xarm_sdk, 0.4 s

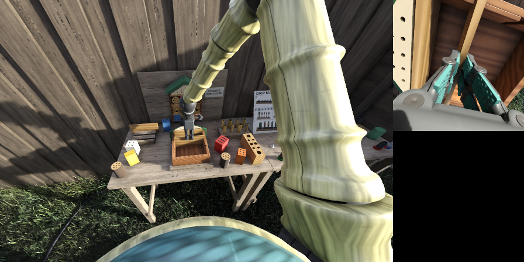R 702 -134 100, -1 1 -100, -99 15 1, 9. Base. Camera 131 -23 669, 72 -20 -67, -27 -96 0
arm.set_servo_cartesian([702.5, -134.2, 100.1, 179.5, 0.6, -98.6])
arm.set_gripper_position(70)
base.move(0.0, 0.0, 0.0)

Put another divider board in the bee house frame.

arm.set_servo_cartesian([702.3, -133.4, 100.2, 179.5, 0.6, -98.6])
arm.set_gripper_position(163)
base.move(0.1, 0.0, 0.0)
